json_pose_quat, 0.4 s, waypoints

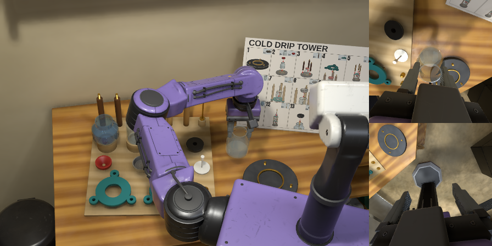R 342 -109 409, 0 0 -100, 0 -100 0, 94. L 568 220 144, 0 1 -100, 29 -96 -1, 47. Base. Camera -529 100 1377, 65 17 -74, 28 -96 2
{"right": {"position": [0.342, -0.109, 0.409], "rotation": [0.000, -1.000, 0.001, 0.000], "gripper": 0.094}, "left": {"position": [0.568, 0.220, 0.144], "rotation": [0.004, -0.989, -0.146, -0.001], "gripper": 0.047}, "base": [0.000, 0.000, 0.000]}

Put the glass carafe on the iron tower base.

{"right": {"rotation": [0.000, -1.000, 0.001, -0.001]}, "left": {"position": [0.519, 0.115, 0.143], "rotation": [0.003, -0.990, -0.140, -0.002], "gripper": 0.039}}
